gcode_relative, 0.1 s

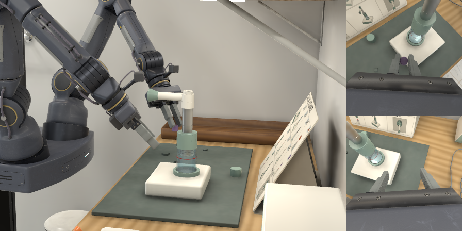R 493 -234 998, 60 29 -74, 43 -90 0, 74. L 482 49 979, 49 -39 -78, -62 -78 0, 19. Base. Camera 896 -1514 1343, -25 94 -21, 96 26 1

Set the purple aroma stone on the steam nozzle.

T2 G91 G1 X2.2 Y-10.0 Z22.2 A-0.1 B0.1 C2.1 S15.5
